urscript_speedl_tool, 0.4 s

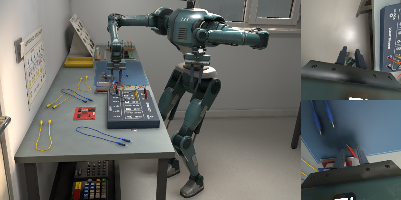R -189 604 1876, 0 100 0, 99 0 16, 35. L 230 445 1427, -3 99 -16, -96 1 28, 26. Base. Camera 628, 1 36 93, 100 -4 0

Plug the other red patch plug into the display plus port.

speedl(in_tool([0.001, 0.000, 0.025, 0.00, 0.00, 0.00]), a=5) # right
rq_move(173) # right
speedl(in_tool([0.000, 0.000, 0.000, 0.00, 0.00, 0.00]), a=5) # left
rq_move(194) # left
set_base([0.000, 0.000, 0.000])
